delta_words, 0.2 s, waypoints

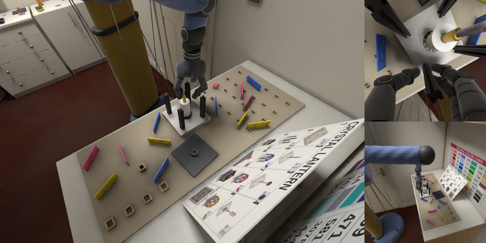R -9 521 543, -10 100 -3, -100 -10 -2, 21, tips 0 -24 176, 15 23 178, -15 18 177. Base. Camera 1472, -6 79 61, 100 7 0

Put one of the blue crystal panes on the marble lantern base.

R away 1 tipaway 0 open 1t500500501i500499500m500504501 B500500500
